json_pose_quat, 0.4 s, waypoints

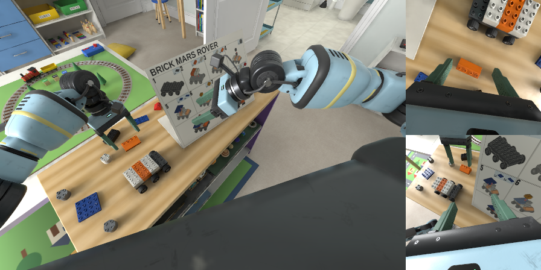R 504 -111 188, 30 67 -68, 91 -41 -1, 73. L 571 143 66, -26 -20 -94, -60 80 0, 86. Base. Camera 181 -21 544, 54 -17 -82, -30 -95 0
{"right": {"position": [0.504, -0.111, 0.188], "rotation": [0.221, -0.772, -0.494, -0.334], "gripper": 0.073}, "left": {"position": [0.571, 0.143, 0.066], "rotation": [0.158, 0.310, -0.936, 0.055], "gripper": 0.086}, "base": [0.000, 0.000, 0.000]}

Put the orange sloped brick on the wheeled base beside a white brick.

{"left": {"position": [0.578, 0.140, 0.048], "rotation": [0.128, 0.213, -0.968, 0.029]}}
